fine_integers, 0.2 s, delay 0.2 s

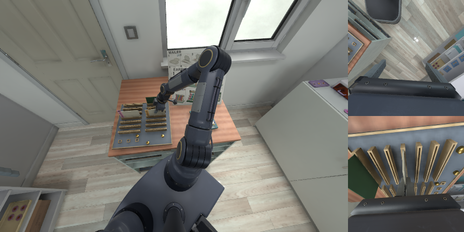R 460 -318 84, 28 32 -91, -76 66 0, 3. L 471 358 301, 0 0 -100, 0 100 0, 110. Base. Head -46 56. Camera 22 -52 756, 39 -40 -83, -72 -69 0
46005,-31798,8446,-11345,24859,2528,258,47111,35758,30072,0,-31397,-4,11000,0,0,0,-8030,9752

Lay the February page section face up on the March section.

45540,-32209,13108,-10956,24886,2821,0,47116,35756,30072,1,-31408,1,11000,17,1,5,-8020,9749
